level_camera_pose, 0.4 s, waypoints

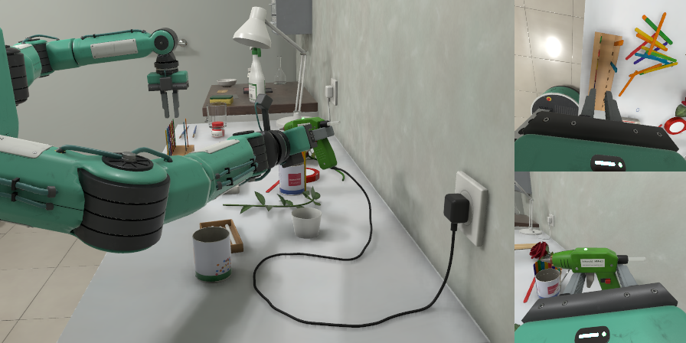R 116 256 1041, 69 3 72, 68 -37 -64, 55. L -264 280 1476, 1 100 4, 100 -1 -1, 17. Base. Camera 438, -1 30 95, 100 4 0
R529564510569503572568463436055 L434570619501600504600499499017 B500500500

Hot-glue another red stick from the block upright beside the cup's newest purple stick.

R529564510569502572568463436055 L431574622500600505600500502017
